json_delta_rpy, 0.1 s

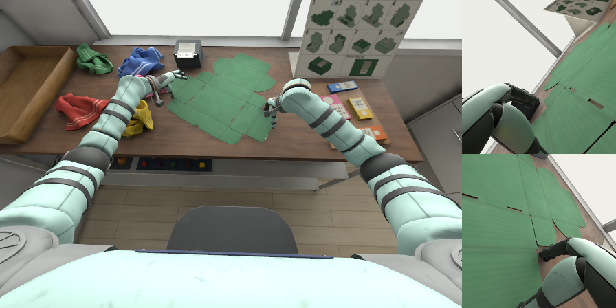R 554 -142 778, -11 -3 -99, 97 20 -11, 81, tips 13 -10 103, 18 89 104, 6 91 106. L 695 249 792, 38 -25 -89, -74 50 -46, 81, tips 5 14 101, 18 -89 104, 3 -90 105. Base. Head 2 55. Camera 152 4 1294, 41 1 -91, 3 -100 0

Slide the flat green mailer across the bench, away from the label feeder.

{"right": {"position": {"x": -1.6, "y": -10.9, "z": -0.5}, "rotation": {"roll": 0.0, "pitch": -0.1, "yaw": -1.3}}, "left": {"position": {"x": -8.4, "y": -10.2, "z": -0.5}, "rotation": {"roll": 0.0, "pitch": 0.1, "yaw": 1.4}, "thumb": {"thumb_x": 1.7, "thumb_y": -0.9, "thumb_z": 0.3}}}
